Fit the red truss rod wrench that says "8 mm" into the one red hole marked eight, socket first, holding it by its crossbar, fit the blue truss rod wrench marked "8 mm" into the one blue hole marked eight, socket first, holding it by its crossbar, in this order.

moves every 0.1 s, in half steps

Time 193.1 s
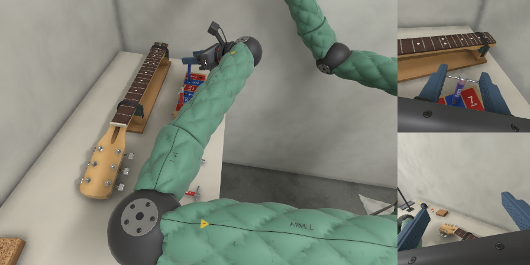C547 R505517431418507443443501582110e640599447 L499598425428542554560500580049e490586279

L503520501
L504514500e502508508
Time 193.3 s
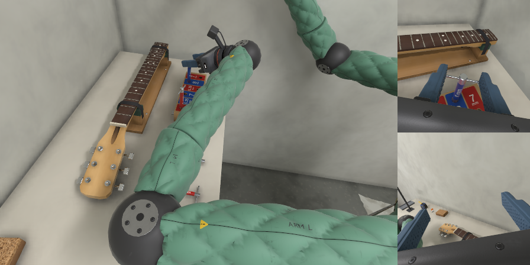C547 R505517431418507443443501582110e640599447 L499601425428542554560500580049e490588279

L503508498e501502506
L503502498
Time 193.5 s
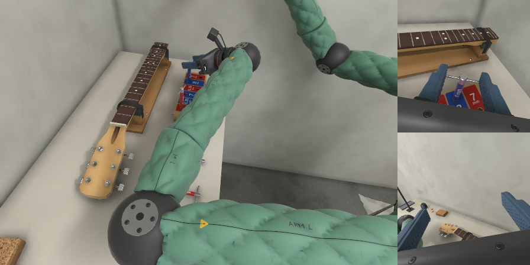C547 R505517431418507443443501582110e640599447 L499602425427542554560500580049e490587279

hold
L503498501
hold
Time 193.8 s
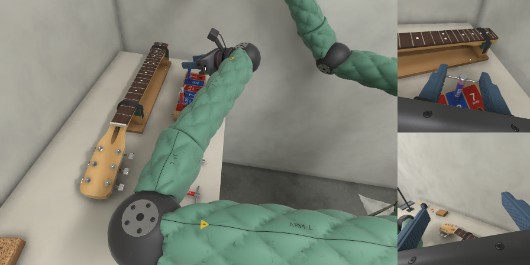C547 R505517431418507443443501582110e640599447 L499602425427542555560500580049e490587279

L503500501499500498511
hold
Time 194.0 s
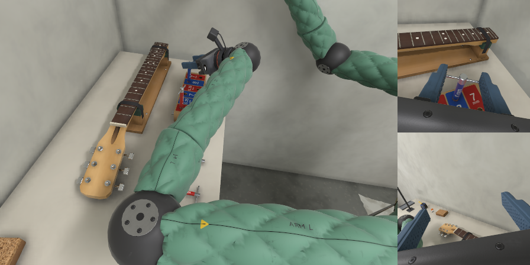C547 R505517431418507443443501582110e640600447 L499602425428542554560500580049e490587279

hold
hold
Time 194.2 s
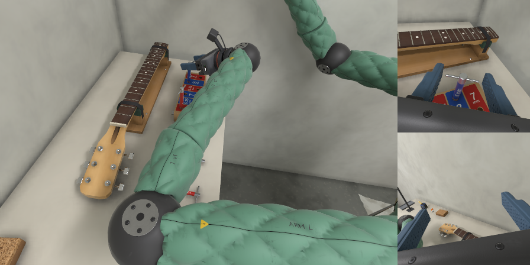C547 R505517431418507443443501582110e640600447 L499602425428543554560500580060e490587279

L503492498
L510476494
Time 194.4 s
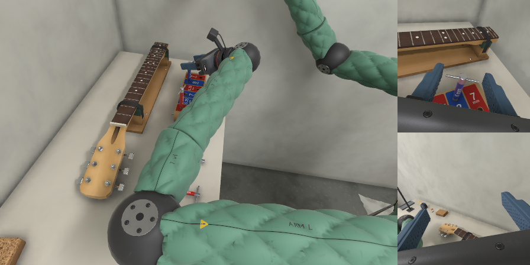C547 R505517431418507443443501582110e640600447 L499602425428543554560500580060e490587279

L519458489
L532440479496500493500
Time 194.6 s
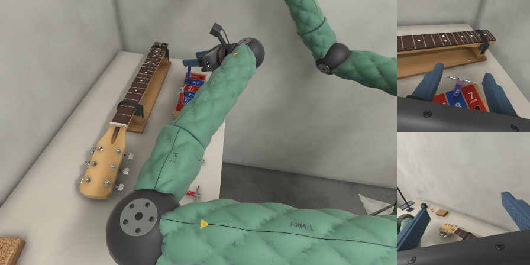C547 R505517431418507443443501582110e640599447 L501597423428543554560500580060e490586279

L541432471489498486500
L548432467485500479500
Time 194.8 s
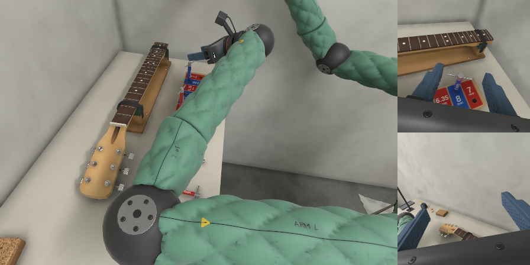C547 R505517431418507443443501582110e640599447 L506589419431551552560500580060e490582279

L547442470483500475500
L537456476486500480500
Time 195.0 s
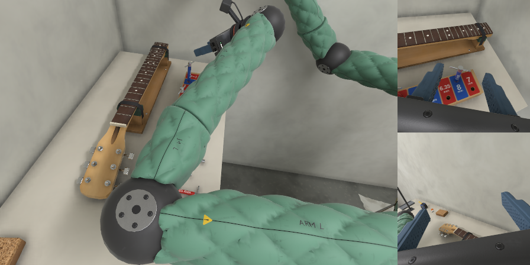C547 R505517431418507443443501582110e640600447 L510584416436559549560499580060e490578280

L527470484489500486500
L515482491493500492500
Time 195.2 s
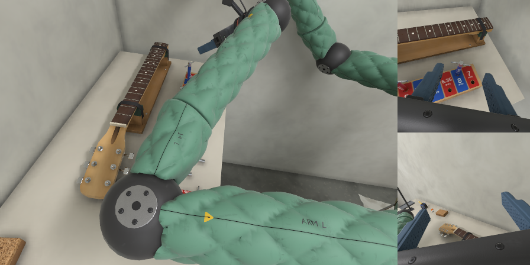C547 R505517431418507443443501582110e640600447 L513581415439564547560499580060e490576281

hold
hold
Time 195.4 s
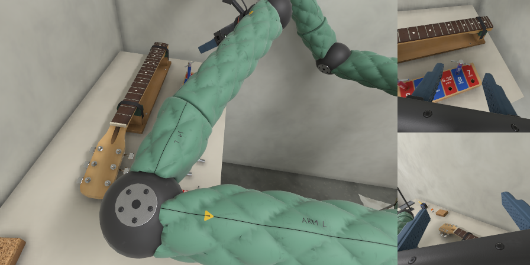C547 R505517431418507443443501582110e640599447 L513581415439564546560500580060e490575281

hold
hold
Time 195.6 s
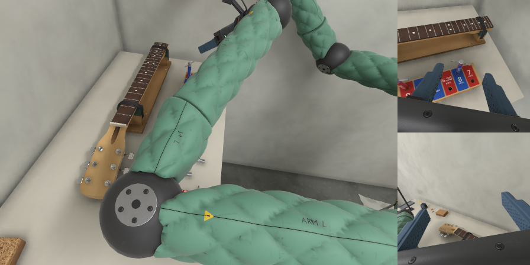C547 R505517431418507443443501582110e640599447 L513581415439564546560500580060e490575281

hold
hold
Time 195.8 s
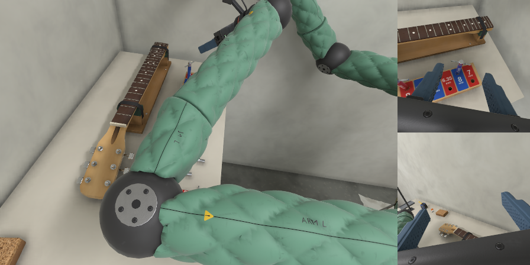C547 R505517431418507443443501582110e640599447 L513581415439564546560500580060e490575281

hold
hold
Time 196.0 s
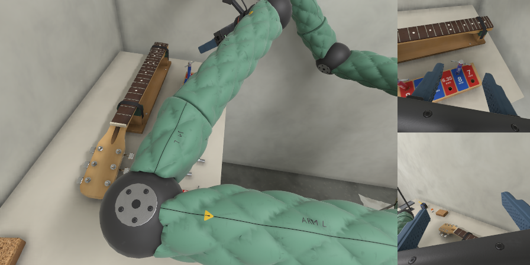C547 R505517431418507443443501582110e640599447 L513581415439564546560500580060e490575281

done
